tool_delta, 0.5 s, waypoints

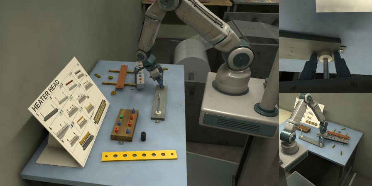R 121 670 1142, 45 89 5, -11 0 99, 33. Base. Camera 702, 0 54 84, 100 1 0

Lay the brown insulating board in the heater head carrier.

R456501409501501502500
